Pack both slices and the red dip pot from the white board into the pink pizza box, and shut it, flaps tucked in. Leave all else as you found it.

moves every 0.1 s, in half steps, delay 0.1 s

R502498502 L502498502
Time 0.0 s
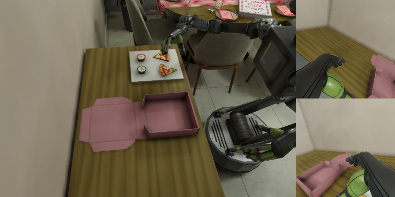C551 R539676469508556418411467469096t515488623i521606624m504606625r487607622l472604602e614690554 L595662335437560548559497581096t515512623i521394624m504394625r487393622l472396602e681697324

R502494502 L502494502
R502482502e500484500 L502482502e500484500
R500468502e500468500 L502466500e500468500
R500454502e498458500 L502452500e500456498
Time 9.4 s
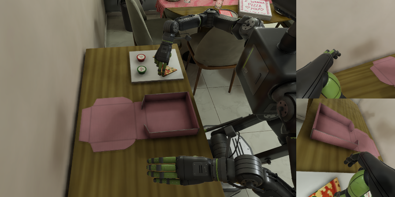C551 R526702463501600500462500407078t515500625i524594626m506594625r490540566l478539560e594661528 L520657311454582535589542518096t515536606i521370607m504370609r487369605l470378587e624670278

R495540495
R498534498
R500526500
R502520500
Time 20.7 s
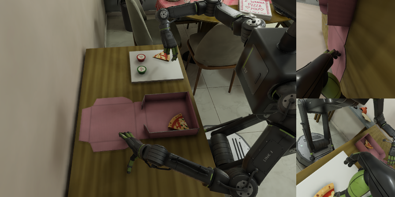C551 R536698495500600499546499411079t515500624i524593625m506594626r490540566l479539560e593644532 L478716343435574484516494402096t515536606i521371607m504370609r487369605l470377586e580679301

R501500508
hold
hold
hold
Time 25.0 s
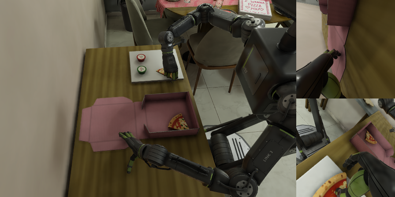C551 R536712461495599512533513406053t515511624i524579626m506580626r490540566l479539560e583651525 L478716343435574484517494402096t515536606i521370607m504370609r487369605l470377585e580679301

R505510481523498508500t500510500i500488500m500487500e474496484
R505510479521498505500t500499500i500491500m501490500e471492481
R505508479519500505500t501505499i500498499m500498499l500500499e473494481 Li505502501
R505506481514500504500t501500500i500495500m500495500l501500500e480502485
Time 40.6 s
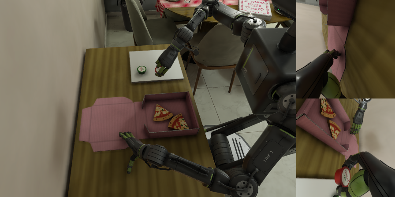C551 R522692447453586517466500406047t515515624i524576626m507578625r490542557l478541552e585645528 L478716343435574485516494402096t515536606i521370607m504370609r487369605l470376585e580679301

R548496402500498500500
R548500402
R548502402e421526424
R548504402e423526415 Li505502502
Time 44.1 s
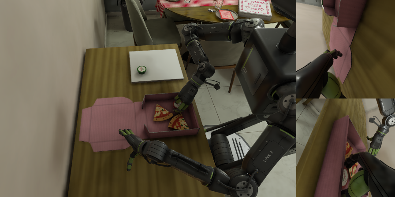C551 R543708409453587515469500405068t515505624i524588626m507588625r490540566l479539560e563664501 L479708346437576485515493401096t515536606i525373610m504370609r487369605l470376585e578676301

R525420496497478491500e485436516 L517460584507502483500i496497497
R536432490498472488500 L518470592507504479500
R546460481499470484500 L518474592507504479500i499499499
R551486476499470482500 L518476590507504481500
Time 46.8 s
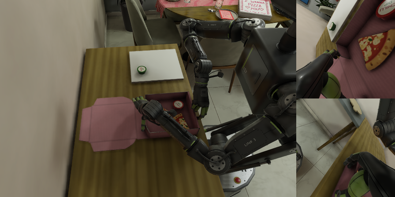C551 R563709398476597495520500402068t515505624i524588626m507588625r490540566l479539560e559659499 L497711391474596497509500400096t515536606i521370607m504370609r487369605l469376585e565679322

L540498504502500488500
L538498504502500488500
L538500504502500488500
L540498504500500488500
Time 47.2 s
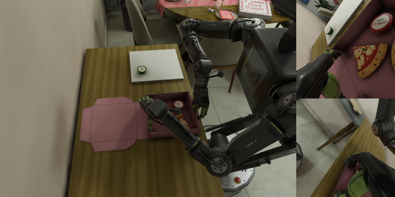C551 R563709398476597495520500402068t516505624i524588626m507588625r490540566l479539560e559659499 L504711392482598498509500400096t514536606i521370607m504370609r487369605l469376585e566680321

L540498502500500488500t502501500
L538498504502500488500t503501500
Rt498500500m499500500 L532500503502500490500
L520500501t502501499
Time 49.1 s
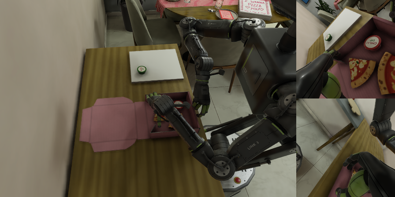C551 R564702398476597495520500402056t515512624i524583626m506582625r490540566l479539560e557653498 L513701391489599501511502401096t514537606i521370607m504370609r487369605l469376585e567676315

R480458472493502503500t501516498i499492499m500492498r500500498l500500498 L443492438515484523500
R468474460491504503500t500505500i500497500m500497500r499500500l501500500 L434504431517482523500
R461488455491506503500t500496500i500499500m500501500e484500473 L432506430516482525500
R457496453489506504500i500503500r500500501l500500501e485502467 L434506431516482525500
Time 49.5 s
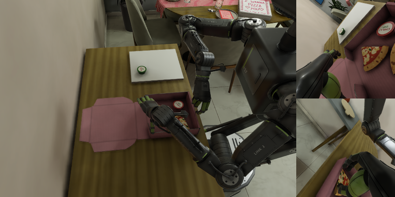C551 R560694393475596492518496402039t515522623i523577625m506576624r490540565l479539559e555651495 L502699380475596508520513403096t515536606i521370607m504370609r487369605l469376585e572678310

R457496453489504506500i500502500e487508466 L436506433516482525500
R457496453489504506500 L436504433516482525500
R459498455489506504500 L436504435516482525500
R462498457489506504500 L436506435517482523500
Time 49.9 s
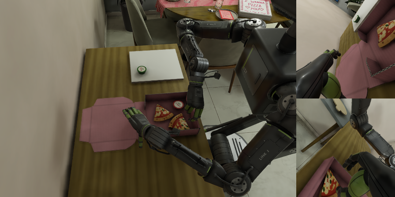C551 R549694381471594485514489402052t515513624i524580625m506580625r490540566l478539560e551654486 L484701363454588515530531410096t515536606i521370607m504370609r487369605l469376585e578682306

R466496462491504505500 L439506439515484523500
R474496472493502503500 L449502451511486520500
R483498481495502503500 L465500466508490513500
R493498491496502501500 L484500483505494507500
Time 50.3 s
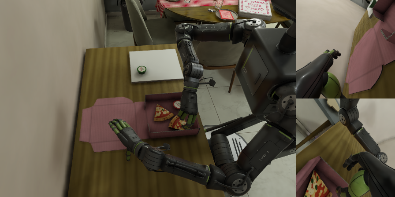C551 R542694373469593481512484402052t515513624i524580625m506580625r490540566l478539560e550655481 L471702350440578517535545418096t515536606i521370607m504370609r487369605l469376585e578684308

hold
hold
L502496502
hold
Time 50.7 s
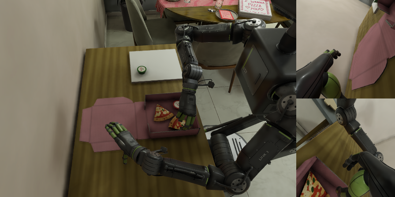C551 R541694372468593480511482402052t515513624i524580625m506580625r490540566l478539560e550656481 L470702349438577518535547419096t515536606i521370607m504370609r487369605l469376585e579685309

R502498502
R501498504 L501496504
L503496507
hold
hold
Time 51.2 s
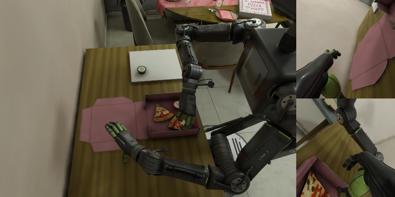C551 R541694372468593480511482402052t515513624i524580625m506580625r490540566l478539560e550656481 L470702349438577517535547419096t515536606i521370607m504370609r487369605l469376585e578685309

L502496500
hold
Lt501499500i500501501m500501500
Lt501495505i498506506m500519506r500509505l500500501
Lt501488511i496511510m500558501r500546510l501520516
Lt498481514i495518513m501578478r501581488l505558518
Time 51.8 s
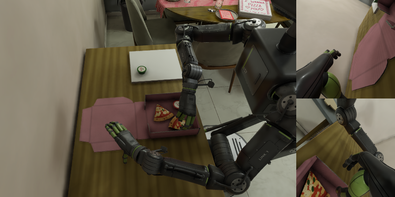C551 R541694372468593480511482402052t515513624i524580625m506580625r490540566l478539560e550656481 L470702349438577517535547419096t515534609i520373610m504380612r487374607l470376585e578685309

Lt498482511i496517510m502564462r502577465l509580490
Lt501487507i498514507m502532467r504545456l508563461
Lm501509484l505530459
Lt502497502m501502494l501505478
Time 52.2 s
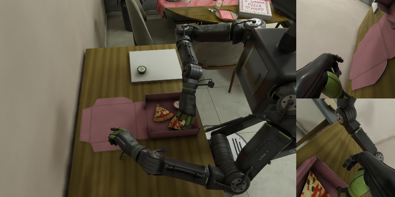C551 R541694372468593480511482402052t515513624i524580625m506580625r490540566l478539560e550656481 L470702349438577517535547419076t515514622i516392622m506455579r490459575l478460573e578685309

Lt500499501l501500494
Lr500500498l501500498
Lr500500498l501500498
Lr500500498
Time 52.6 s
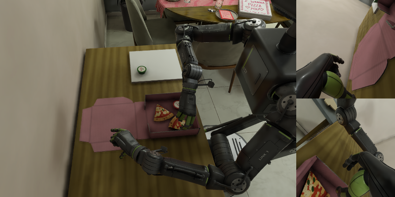C551 R541694372468593480511482402052t515513624i524580625m506580625r490540566l478539560e550656481 L470702349438577517535547419073t516513623i516394623m506456575r490460570l479461561e578685309

Lr500500498l500500499
Lr500500498
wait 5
R488506486500498502500t500506500i500495500m500495500 L500500502t499486502i499517501
R476518472500496502500 L499504504500500502500t499484502i499519497
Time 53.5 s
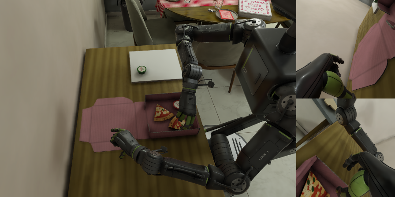C551 R541694372468593480511482402052t515513624i524580625m506580625r490540566l478539560e550656480 L470702349438577517535547419072t516512623i516394623m506456575r490460567l479461560e578685309

R480536472500496500500t500506500i500495500 L497506504i500517494
R490546486t500504500i500495500m500495500 L498508502i500507492
R499546496t500504500i500495500 L497504504502500500500i500504492
R502540502i500495500m500495500 L499504504502500502500t500502499i500503495
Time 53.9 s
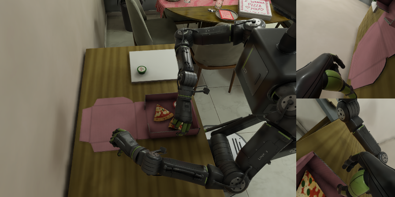C551 R537701367469593479514483402040t515519624i524574625m506574625r490540566l478539560e550659476 L469704349438576518535547419046t515497626i515415618m506456575r490460567l479461560e578685310

R504524503t500503500i500495500m500495500 L499506504t500505499i500506499m500501499r500500499l500500499
Rt500503500i500495500 L500506502t500502499i500501499l501500500
Rt500504500i500495500m500495500 L498506502502500500500t501496496l501500500
Rt500504500i500495500m500495500 L497506504t500493492l500500501
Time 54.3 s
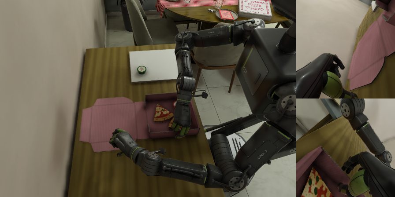C551 R537707367468592479514482402029t515523624i524567626m506568625r490540566l478539560e551663476 L468706350437576518535548420045t515498625i515420614m506457574r490460566l479461559e578686311

Rt500504500i500495500 L497508504t500494491
Rt500504500i500495500m500495500 L499506504502500502500t499495492
Rt499504500i500494500m500495500 L499510504t500494496i500503499
Rt499504500i500494500 L499516504t500490501i501509498m500500498r500499498l501500498
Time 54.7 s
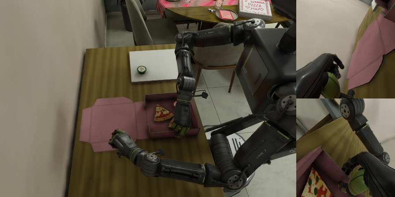C551 R537707367468592479514482402019t516528624i524561626m506562625r490540566l478539560e551663476 L468708350437575519534550420037t515490615i515418613m506457574r490460566l478461560e578687313

Rt500504500i500494500m500495500 L499518504t500499497i500499500m500499500r500499500l501500500
Rt500504500i500494500m500495500 L501516504m500500501r500500501
Rt500504500i500494500 L503510505l500500501
Rt500505500m500495500
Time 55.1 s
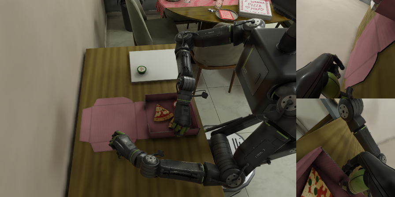C551 R537707367468592479514482402007t515533624i524554626m506556625r490540566l478539560e551663476 L467712351437575519534550420034t515487612i515419613m506457574r490460566l479461560e577688315

Rt500505500m500495500
Rt500505500
Rt500501500i500497499m501500500
Rt501511496i498492497m500495497r500500499l501500499
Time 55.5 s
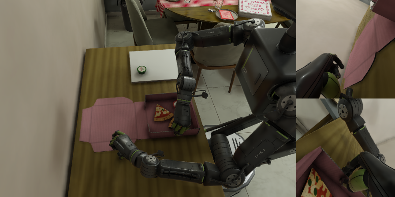C551 R537706367468592479514482403001t515536625i524552626m506553626r490540566l478539560e551663476 L467712351437575519534550420035t515488612i515418613m506457575r490460566l479461560e578688315

R501490506496500499500t502521491i496487495m499490494r500500497l501500497
R501482508492500499500t503528487i495485493m499487492
R500474510488500500500t503526488r500500497
R501474508488500500500t504526488i497484493m498487493r500500497l501500497
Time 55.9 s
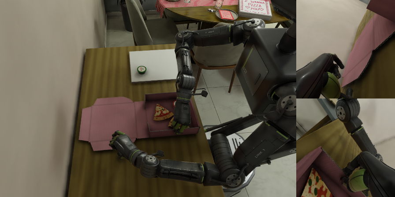C551 R537704367469592475513479403000t514539624i520550626m508551625r490540563l479539557e552663478 L467712351437575519534550420035t515488612i515418613m506457575r490460566l479461560e578688315

R501476508490500500500
R501478506490500498500r500500497
R501486506t502527488i494487494r500500497l500500498 L500498510
L501498520
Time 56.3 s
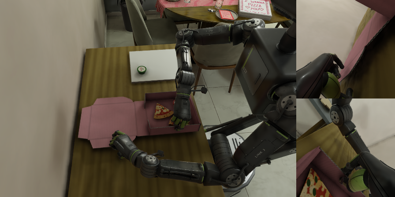C551 R536700369469590469513471405000t516538624i527549625m509550625r490540560l479539554e553663482 L467712351437575519534550420035t515488612i515418613m506457575r490460566l479461560e577689315

L499498528500502500500
Rt503527488i495486494r500501498l500501499 L499498528
L499498528500504500500
L499498528
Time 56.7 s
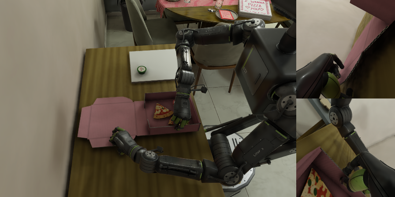C551 R536700369469590469513471405000t514538624i518550625m508550624r491541557l479540552e553662482 L467713357437575521533550420035t515488612i515418613m506457575r490460566l479461560e576689317

Ri501484493r499501499l500501499 L500498526
R504500501 L500498522498504500500
R504506499502500500500 L504490515496510497500
R503514494508500501500t504528487i499486494r500502499l500501499 L507478507495516495500
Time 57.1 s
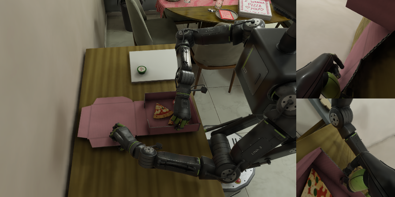C551 R536701369469590469513472405000t515538624i521549625m508550625r490541557l478541552e553663482 L467712362439576522530549418036t515488612i515418613m506457575r490460566l479461560e574688319

R503520492510500502500 L512466502495518493500
R503520494510500502500 L516456501498516489500
R503520494510500502500i500485493m497488492 L520448501500510488500
R501516496510500502500 L524440502502506488500
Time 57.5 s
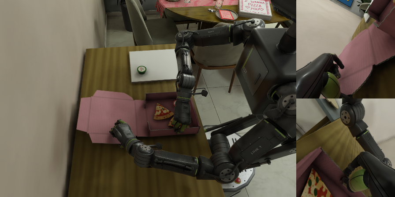C551 R537705367469592477514480403000t514538624i520550625m507550625r490543556l478542551e552663477 L470704362447580527524545414036t515488612i515418613m506457575r490460566l479461560e571683316

R500510498 L530440505502506488500
R504506501502500500500i497489495m500490494 L534442503502506486500e498476473
R504504503i496491496m501491495 L534448503504506488500e500478476
L530458505504506490500
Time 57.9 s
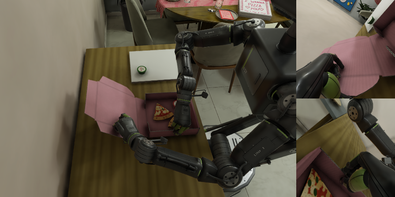C551 R536706367468592479513483402000t515538624i525549625m504550624r490543556l478542551e551663476 L476694363454583531524545414036t516489612i515418613m506457575r490460566l479461560e571680312

L508488503500502498500
Ri496489495m500489494 L484518501497496506500
L472538499494494509500t499498499
Ri496488495m499488493 L470544499494494511500
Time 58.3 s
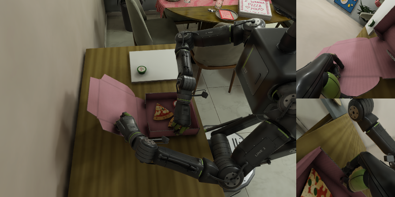C551 R536706367468592479513483402000t515538624i524550625m508551625r490543556l478542551e551662476 L474696363453583531524546414036t516489612i515418613m506457575r490460566l479461560e571679312

Rm497487492 L474548500496494512500
R506502501 L478548500496494512500
Rt505527488m502490495 L484546499496494510500
L488538500497496508500
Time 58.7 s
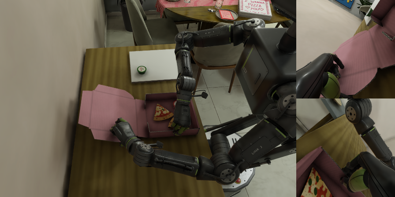C551 R536707367468592479514483402000t515538624i525550626m504551625r490543556l478542551e551663476 L469705362446580528524546414035t516488611i515418613m506457575r490460566l479461560e571682316

L494520501497498506500
Lt498500501
Rt504527488i495487495m501489494
hold
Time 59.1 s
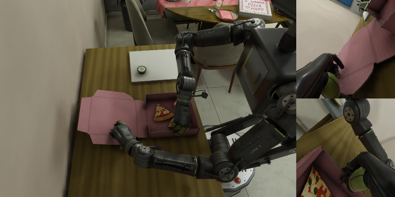C551 R536707367468592479514483402000t515539624i524550626m505551625r490543556l478542551e551663476 L468709362443578526524545414036t515488612i515418613m506457575r490460566l479461560e571684318

Rt503521492i497490496m500491495
Rt501507498i501496499m499497499 L502498502
Rt500499500i502500500m499501500 Lt500499500
Rt501497500i501503500m499503500
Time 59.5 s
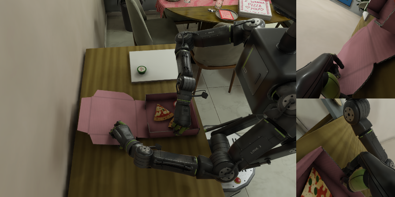C551 R537707367468592479514483402000t514538624i524551626m505552625r490543556l478542551e551663476 L468709362443578526524545414036t514488612i515418613m506457575r490460566l479461560e571684318

Rt500495500i501505500m499505500
Rt501483500i502521499m499518500r500498504l500498504
Rt500479500i501524499m501517500r500499504l500499503 Lt500500499
Rt500486500i500517500m502517500r500498507l501498506
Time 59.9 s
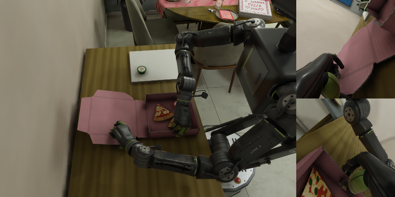C551 R537707367468592479514483402029t515523624i526568625m504566625r490542559l478540553e551663476 L467709362443578526524545414035t515488612i515418613m506457575r490460566l479461560e571684319

Rt500495500i498508500r500500504l501500503
Rr500500504l500500503
Rr500500502l500500502
Rm501500500r500500502
R502494502
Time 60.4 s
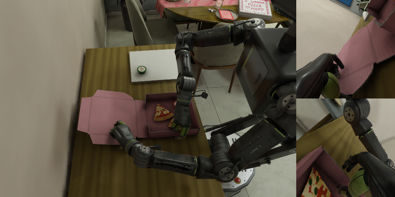C551 R537707367468592479514483402042t515518624i524575626m506575626r490541564l478540558e551663476 L467709362443578526524545414035t515488611i515418613m506457575r490460566l479461560e571684319

R502474502r500499501l501500501
R501452504r500499501e489466504 Lt500501501
R495444521498502500500l500500501
R484446546496506499500r500500501
